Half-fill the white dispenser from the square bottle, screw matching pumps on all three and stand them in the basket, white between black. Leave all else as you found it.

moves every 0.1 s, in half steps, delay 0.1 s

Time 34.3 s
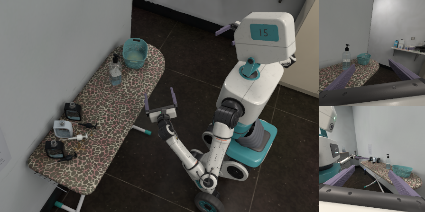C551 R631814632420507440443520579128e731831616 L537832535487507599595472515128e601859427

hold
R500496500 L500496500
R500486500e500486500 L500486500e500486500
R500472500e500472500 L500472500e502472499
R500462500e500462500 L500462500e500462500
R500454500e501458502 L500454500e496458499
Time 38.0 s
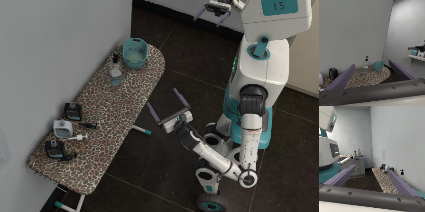C551 R592777617446507416418520554128e694794636 L538795493453507588584472547128e632822415

R500500500500500500500 B500500579
B500500580
B500500579
R500500500 B500500578
B500500576
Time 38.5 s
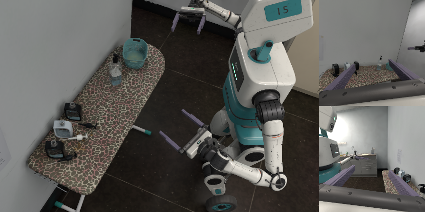C551 R564777593474507404406520527128e656794642 L550795459429507570566472570128e663822413

B500500574
B500500570
B500500565
B500500558
B500500552
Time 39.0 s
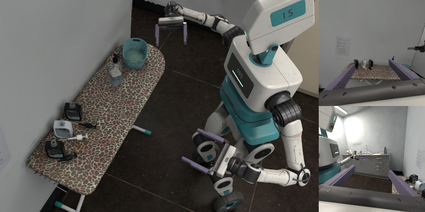C551 R545778563503507400402520498128e615794636 L571795431412507546543472586128e696822421

R501500502 B500500545
B500500538
B500500530
L499500503 B500500521
R501500502 B500500512
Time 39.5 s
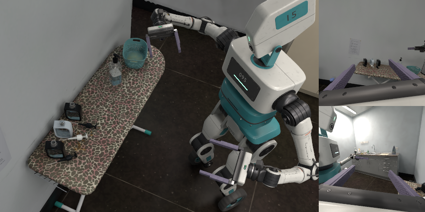C551 R540778549516507402403520486128e601794630 L583795421406507534531472591128e707822427

L498498501 B501500504
L498498501 B507500500
B517500500
B528500500
B537500500
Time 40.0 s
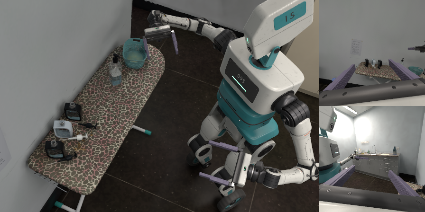C551 R536777545517507402403520484128e596794627 L579795418406507533530472591128e705822426

B545500500
B553500500
B559500500
B562500500
B565500500
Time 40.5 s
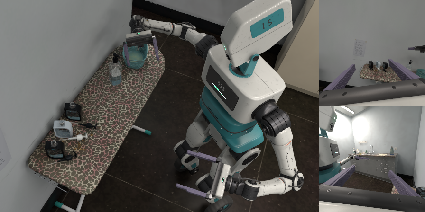C551 R508778530517507402403520485128e566794611 L551795402406507533530472591128e676822409

B566500500
B565500499
B562500499
B557500500
B552500500
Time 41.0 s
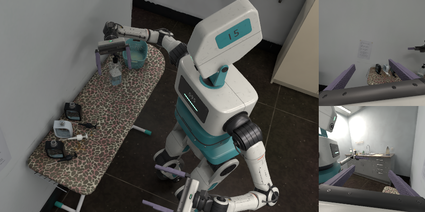C551 R477778512517507402403521485128e536794594 L520795385406507533530472591128e645822392

B545500500
B537500500
B527500500
B517500500
hold
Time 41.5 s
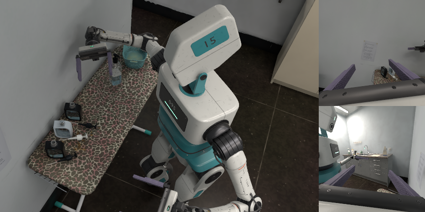C551 R461778503517507402403521484128e521794585 L504795376406507533530472591128e630822383

B501500495
B500500485
B500500473
R499502503 L498502501 B500500462
R501500504 B500500452
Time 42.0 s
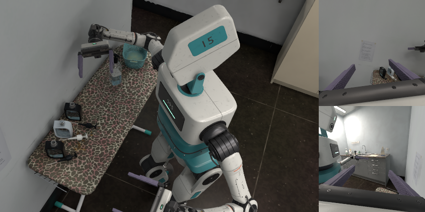C551 R463778510511507401403521490128e525794587 L499795380408507539535472589128e625822380

B501500444
L498500501 B501500437
R500500500 B500500431
B500500426
R503500501500502500500 B500500424
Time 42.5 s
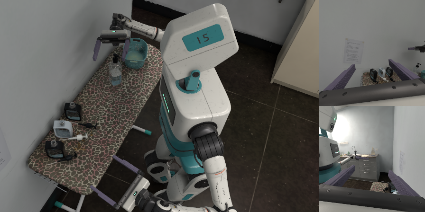C551 R478778539484507401404520517128e559794596 L477795404422507562558472577128e598822370

R500500500 L500500500 B500500424
B500500426
B500500430
B500500434
R499500498500498500500 B500500441
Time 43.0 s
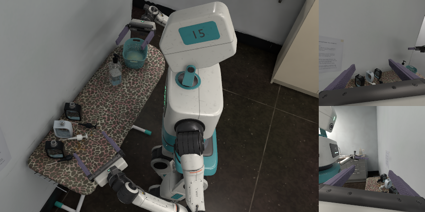C551 R498778561459507409411521542128e589795596 L463795431440507580575472559128e574822367

B500500449
B500500458
B500500468
L499500498 B500500479
R497500499 B500500491
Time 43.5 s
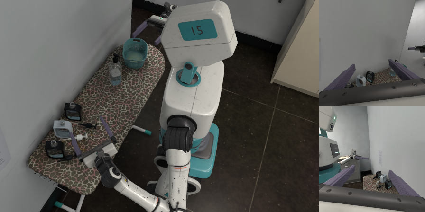C551 R515778573444507417420521556128e613794591 L458795451455507589585472545128e554822370

L501500497
L501500497
hold
R500500500
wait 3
L499494504503500501500
L496482514508502504500e491502503
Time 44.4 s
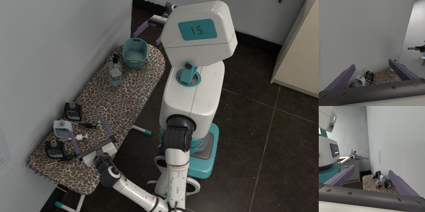C551 R515778573444507417420521556128e614794591 L458795450455507589585472545128e554822369

L494466525515504507500e480504505
L490454533522504507500e475506507
L486444539526504508500e467508509
L483436542531502510500e460508514
L479430543535500509500e457508515
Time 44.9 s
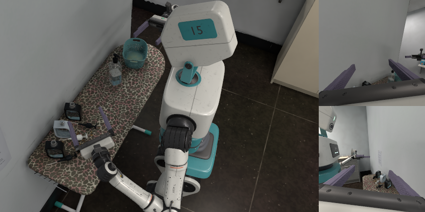C551 R515778573444507417420521556128e614794591 L455783459458487590588471537128e545824372

L475430545535500505500e449506518
L471436546536498500500e443504520
L463448547532496495500e441502520
L458462550528494490500e438498521
L454482556522492484500e438492521
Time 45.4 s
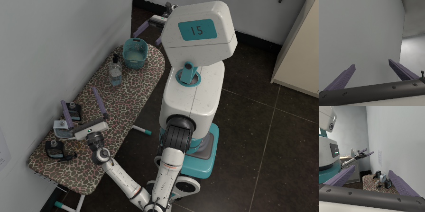C551 R515778573444507417420521556128e614794591 L448767471457460581588462528128e533824376

L449506562512490479500e437488520
L451528566502488476500
L455552571493488473500e438478515
L461572571483490474500e439474514
L468588566474490475500e443472513
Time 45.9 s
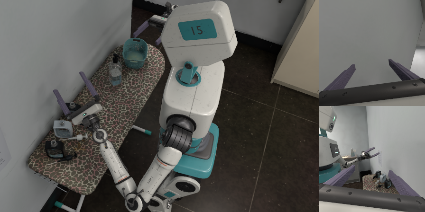C551 R515778573444507417420521556128e614794591 L434773491440466573574442534128e512820383

L475600557470490474500e444470511
L482606546464490476500e450468509
L488604534462492481500
L493596522463494485500
L498586511468496486500
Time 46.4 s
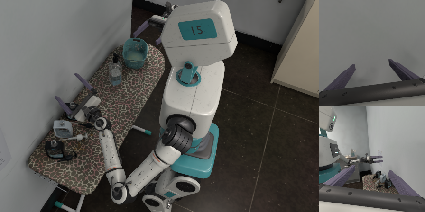C551 R515778573444507417420521556128e614794591 L428800504430502571558443558128e500813386

L499572503473496488500
L500556500478496493500
L499536498484498495500
L499518498
L500506500497500499500
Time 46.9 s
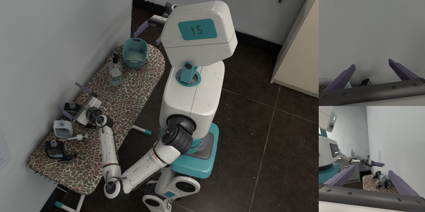C551 R515778573444507417420521556128e614794591 L428815504429521567552452571128e496809387

hold
hold
hold
hold
R496498499
R488494496497500503500
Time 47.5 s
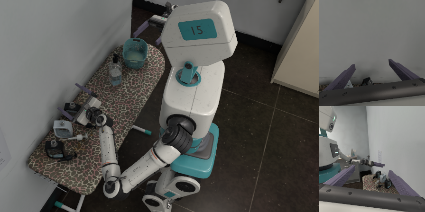C551 R515778573444507417420521556128e614794591 L428816504429523566552453572128e495809387

R478490493493500504500
R470486491491502505500
R460482488490504508500
R453478487488504508500
R446476485487504506500e476494517
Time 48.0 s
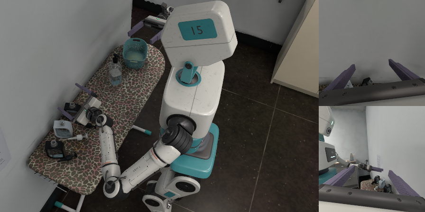C551 R505773570443496418419520555128e609795593 L428816504429522566552453572128e495809387

R438476485485506505500e473490520
R433478483483508506500e470494517
R429480484482510504500e467494515
R423484486483512500500e468490517
R420490489484514497500e468488517
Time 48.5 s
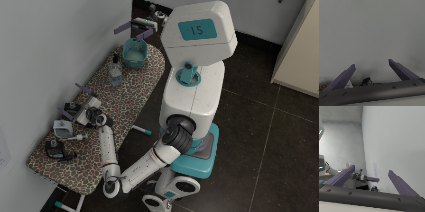C551 R488767566439483423422526557128e602793597 L428816504429522566552453572128e495809387

R419500492485518494500e468484517
R418510496488520489500e472480516
R420522502488522485500e472478516
R425536509492524482500e476474517
R429550516495528479500e478470516
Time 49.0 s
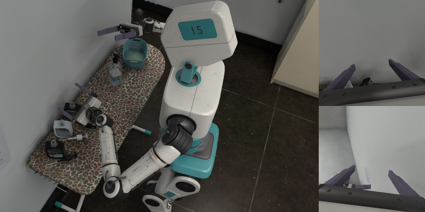C551 R466770564425481437435540565128e592788602 L428816504429522566552453572128e495809387

R436562524499530477500e482468515
R445574532502530474500e483468512
R455582541505530471500e487468511
R468588549507530470500e491464511
R483592556509530470500
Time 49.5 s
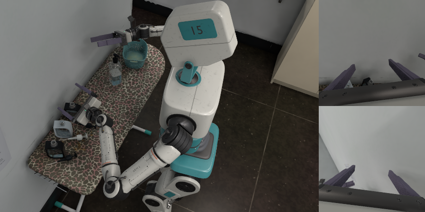C551 R451789572408501460466551579128e587780606 L428816504429522566552453572128e495809387

R496592563510530469500
R507588563511530471500
R517582562511528471500
R525576561510524473500
R531568559509522476500
